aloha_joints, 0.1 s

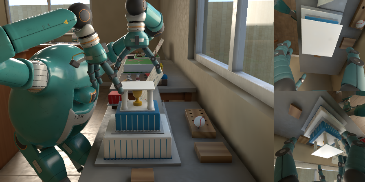R joints 124 95 -56 124 123 -86 -91, 406 -190 284, 14 33 -93, -92 40 0, 126, tips 0 -72 145, 12 71 147, -12 71 147. L joints 147 40 -73 87 -62 101 117, 434 -38 308, 0 -1 -100, 84 54 0, 126, tips 0 82 141, 12 -81 142, -12 -81 143. Torso joints 339. Base. Camera 865 -837 474, -46 85 -26, 88 47 -2
[2.557, 0.691, -1.276, 1.514, -1.079, 1.770, 2.034, 1.00, 0.000, 0.082, 0.141, 0.012, -0.081, 0.142, -0.012, -0.081, 0.143, 2.164, 1.654, -0.976, 2.162, 2.147, -1.508, -1.593, 1.00, 0.000, -0.072, 0.145, 0.012, 0.071, 0.147, -0.012, 0.071, 0.147, 0.339, 0.000, 0.000, 0.000]

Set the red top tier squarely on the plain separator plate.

[2.557, 0.688, -1.277, 1.510, -1.080, 1.771, 2.033, 1.00, 0.000, 0.082, 0.142, 0.012, -0.080, 0.143, -0.012, -0.081, 0.143, 2.162, 1.657, -0.977, 2.162, 2.147, -1.507, -1.597, 1.00, 0.000, -0.073, 0.145, 0.012, 0.072, 0.147, -0.012, 0.071, 0.147, 0.339, -0.001, -0.026, 0.056]
